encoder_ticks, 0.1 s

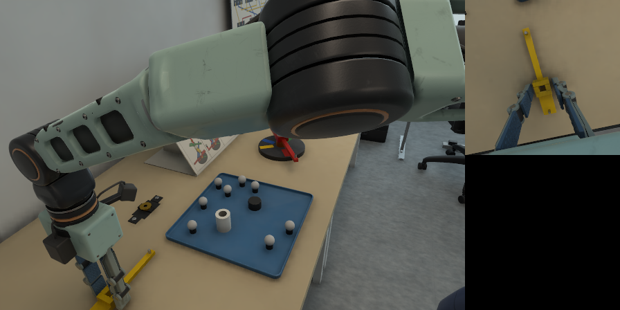R joints -52 80 -49 54 55 66 90, 587 353 25, 0 0 -100, -98 -19 0, 44. Torso joints 414. Base. Camera 188 477 491, 54 -66 -51, -79 -61 -5
1452,2956,1487,2657,2669,2796,3068,44,414,0,0,2048

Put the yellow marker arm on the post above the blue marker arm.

1452,2956,1487,2657,2669,2795,3068,21,414,0,0,2048
